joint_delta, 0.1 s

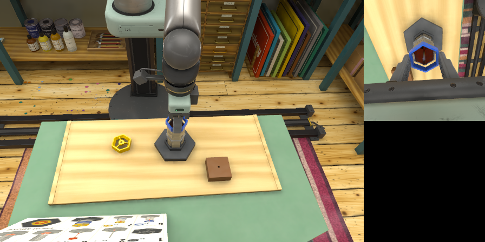R joints -32 47 -29 86 25 54 88, 615 133 870, -1 0 -100, -100 4 1, 50. Torso joints 491. Camera 1034 85 1401, -61 9 -78, 8 100 5

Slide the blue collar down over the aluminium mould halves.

R504515507504508481495490
